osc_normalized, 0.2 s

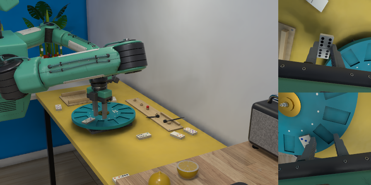R 441 -94 843, 0 -1 -100, 39 -92 1, 42. L 568 181 829, 0 0 -100, 21 -98 0, 29. Base. Camera -94 -1458 1461, 44 83 -33, 88 -47 0

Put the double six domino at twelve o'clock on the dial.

[0.201, -0.193, 0.001, 0.003, 0.003, -0.130, 0.24, 0.050, -0.242, 0.099, 0.001, 0.002, -0.069, 0.71, 0.000, 0.000, 0.000]
